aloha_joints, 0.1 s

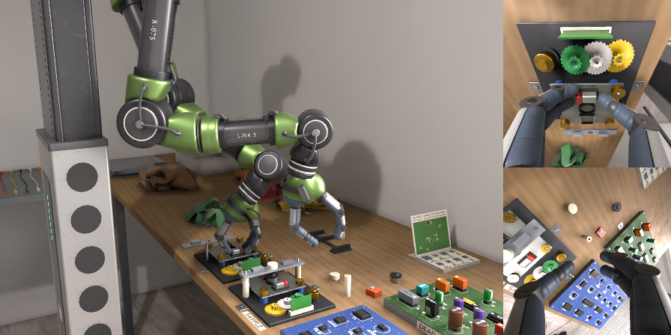R joints 31 -19 112 2 -109 3, 330 -365 947, 35 -20 -91, 76 -52 41, 37, tips 0 -28 145, 12 27 146, -12 26 146. L joints -58 17 52 25 -104 55, 248 -103 845, 0 23 -97, -99 11 3, 31, tips 0 25 145, 12 -21 146, -12 -25 147. Torso joints 826. Base. Camera -282 -1184 1330, 46 86 -22, 88 -47 -2
[-1.016, 0.295, 0.904, 0.437, -1.821, 0.957, 0.24, 0.000, 0.025, 0.145, 0.012, -0.021, 0.146, -0.012, -0.025, 0.147, 0.539, -0.323, 1.948, 0.040, -1.903, 0.053, 0.29, 0.000, -0.028, 0.145, 0.012, 0.027, 0.146, -0.012, 0.026, 0.146, 0.826, 0.000, 0.000, 0.000]

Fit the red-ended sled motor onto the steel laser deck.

[-1.018, 0.248, 1.029, 0.442, -1.868, 0.983, 0.24, 0.000, 0.025, 0.145, 0.012, -0.022, 0.146, -0.012, -0.025, 0.147, 0.515, -0.280, 1.916, 0.112, -1.925, 0.303, 0.29, 0.000, -0.028, 0.145, 0.012, 0.027, 0.147, -0.012, 0.027, 0.146, 0.826, 0.000, 0.000, 0.000]
